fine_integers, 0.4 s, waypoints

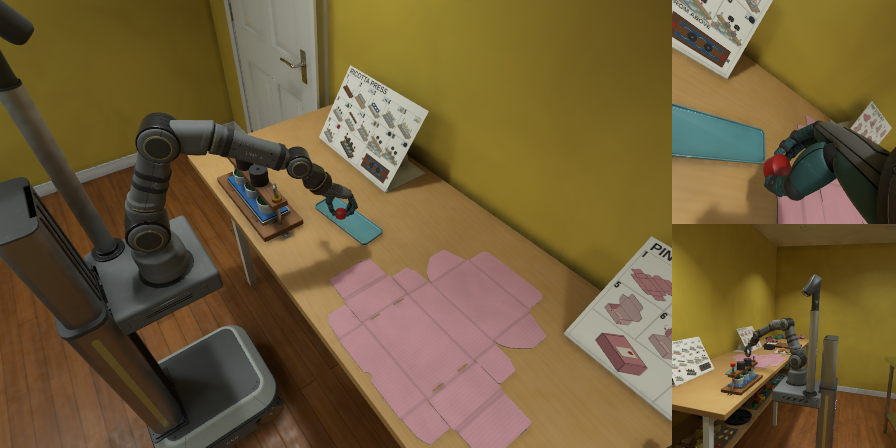R 527 -191 1008, 1 -1 -100, 87 -49 1, 23, tips 12 21 104, 20 57 105, 5 58 105. Base. Camera 47 -860 1780, 40 58 -71, 82 -57 0
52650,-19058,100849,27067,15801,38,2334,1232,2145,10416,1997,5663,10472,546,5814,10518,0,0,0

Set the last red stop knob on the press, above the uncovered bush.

44517,-7081,108028,27132,15829,-27,874,1328,3613,10026,1915,5100,10331,525,5039,10257,6,-4,-1
